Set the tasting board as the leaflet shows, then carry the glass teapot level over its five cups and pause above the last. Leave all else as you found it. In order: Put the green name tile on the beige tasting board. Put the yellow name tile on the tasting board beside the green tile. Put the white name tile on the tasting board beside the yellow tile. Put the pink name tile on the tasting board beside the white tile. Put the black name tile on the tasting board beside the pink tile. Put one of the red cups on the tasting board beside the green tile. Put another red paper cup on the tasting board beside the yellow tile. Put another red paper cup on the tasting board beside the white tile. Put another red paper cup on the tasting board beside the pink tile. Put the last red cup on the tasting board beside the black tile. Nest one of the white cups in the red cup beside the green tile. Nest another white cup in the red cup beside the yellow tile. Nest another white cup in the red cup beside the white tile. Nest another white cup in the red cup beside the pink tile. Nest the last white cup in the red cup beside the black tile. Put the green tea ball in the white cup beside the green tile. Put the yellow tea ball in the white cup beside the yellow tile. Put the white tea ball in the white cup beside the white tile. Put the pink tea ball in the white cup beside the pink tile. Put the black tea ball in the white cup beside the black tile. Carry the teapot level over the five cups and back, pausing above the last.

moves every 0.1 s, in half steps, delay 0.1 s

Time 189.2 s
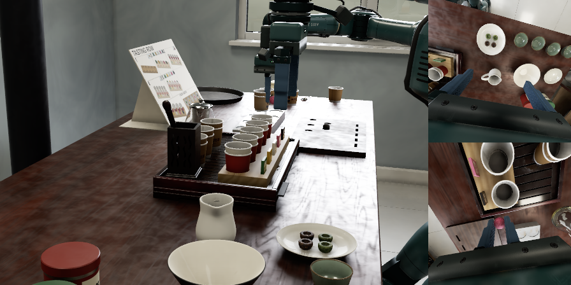C516 R537582635501600500403501525021e601531672 L527552479500600499475499403110e586505434

R453488400
R453508405
R460528417
R476538449499500503500
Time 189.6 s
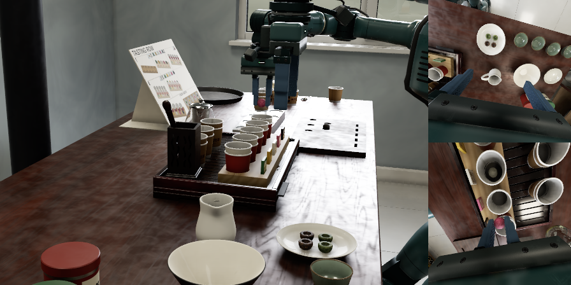C516 R527584615501600500403501525021e587531659 L527552479500600499475499403110e586505434

R492534484
R500520500
hold
hold
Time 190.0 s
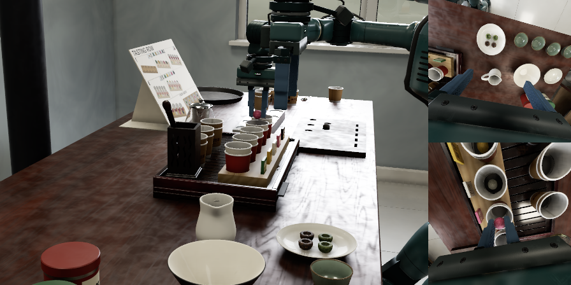C516 R526588613500600500403500525021e586534658 L527552479500600499475499403110e586505434

hold
hold
R501520502
R501540502
R501550502
